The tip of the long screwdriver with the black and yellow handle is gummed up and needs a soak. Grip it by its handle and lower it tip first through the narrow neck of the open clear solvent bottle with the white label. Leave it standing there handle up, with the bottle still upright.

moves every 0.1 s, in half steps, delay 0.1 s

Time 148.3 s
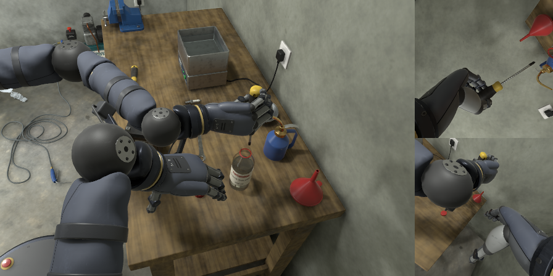C549 R495620322500600500590500544096t515488623i521606624m504606625r487607622l472604602e468597235 L532612375554508584416500554022t515473624i521436626m504436625r487439622l472441609e428609402

Lt500479493r500504498
L499498502500502500500
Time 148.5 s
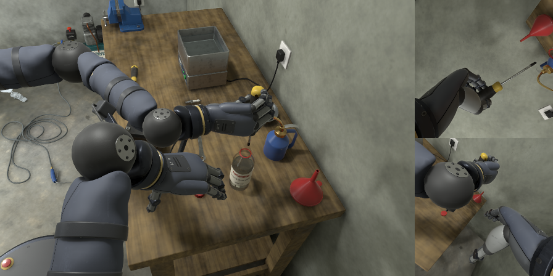C549 R495620322500600500590500544096t515488623i521606624m504606625r487607622l472604602e468597235 L532612375554508584416500554022t515473624i521436626m504436625r487439622l472441609e428609402

hold
hold
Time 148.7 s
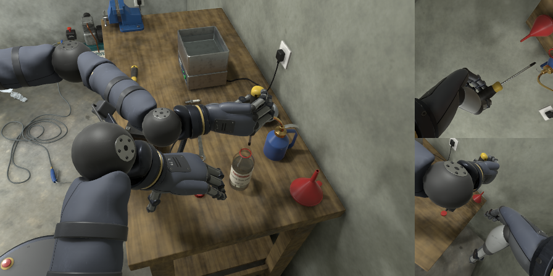C549 R495620322500600500590500544096t515488623i521606624m504606625r487607622l472604602e468597235 L533612375554508584416500554022t515473624i521436626m504436625r487440621l472441609e428609402

L498506506
L497514507501500503500
